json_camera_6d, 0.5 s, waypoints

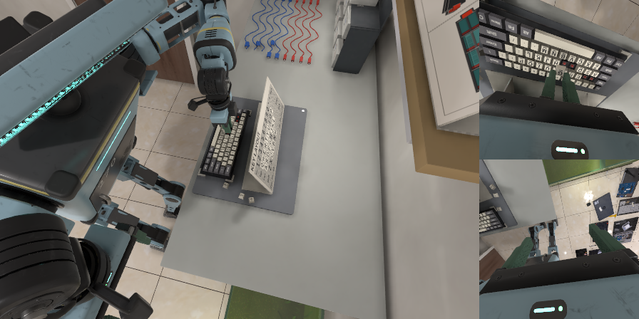R -182 192 394, 2 47 88, -24 86 -46, 110. L -40 -112 845, 16 49 86, 15 -87 47, 14. Base. Camera 770, -1 -47 -88
{"right": {"position": [-0.182, 0.192, 0.394], "rotation": [0.972, 0.200, -0.126, -0.236, 0.859, -0.455], "gripper": 0.110}, "left": {"position": [-0.040, -0.112, 0.845], "rotation": [-0.975, -0.053, 0.214, 0.150, -0.871, 0.468], "gripper": 0.014}, "base": [0.000, 0.000, 0.000]}

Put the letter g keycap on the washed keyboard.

{"right": {"position": [-0.181, 0.192, 0.394], "rotation": [0.972, 0.200, -0.126, -0.236, 0.858, -0.456], "gripper": 0.110}, "left": {"position": [-0.036, -0.116, 0.856], "rotation": [-0.963, -0.116, 0.244, 0.220, -0.861, 0.459], "gripper": 0.009}, "base": [0.000, 0.000, 0.000]}
